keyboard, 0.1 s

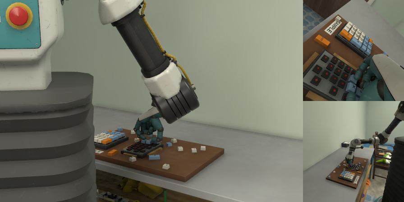R -11 440 1288, 0 100 0, -82 0 57, 15, tips 17 26 106, 18 68 107, 6 43 74, -10 41 66, -22 39 59. Base. Camera 485, 0 22 97, 100 1 0

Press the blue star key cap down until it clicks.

> r1 x1
